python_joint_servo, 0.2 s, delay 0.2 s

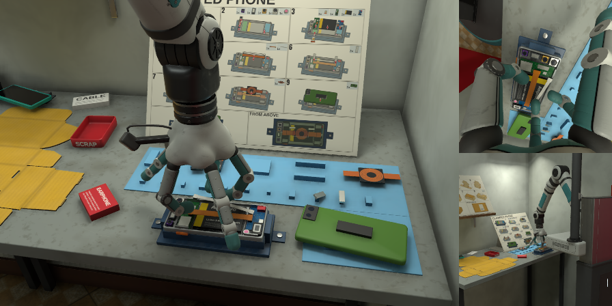R joints 1 30 117 -4 37 27, 510 -22 48, -6 -5 -100, 90 -43 -4, 44, tips 0 -30 132, 113 -37 129, 18 24 133, -17 24 132, -113 -36 129. Torso joints 689. Base. Camera 81 -281 485, 74 37 -57, 42 -91 -4
arm.servo_j([0.026, 0.530, 2.036, -0.077, 0.638, 0.480])
arm.gripper.move(0.044)
arm.move_thumb(0.000, -0.030, 0.132)
arm.move_index(0.113, -0.037, 0.129)
arm.move_middle(0.018, 0.024, 0.133)
arm.move_ring(-0.017, 0.024, 0.132)
arm.move_little(-0.113, -0.036, 0.129)
torso.move(0.689)
base.move(0.000, 0.000, 0.000)

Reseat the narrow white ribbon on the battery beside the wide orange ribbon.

arm.servo_j([0.095, 0.570, 1.922, -0.016, 0.655, 0.359])
arm.move_index(0.113, -0.036, 0.129)
arm.move_middle(0.018, 0.025, 0.133)
arm.move_ring(-0.018, 0.024, 0.132)
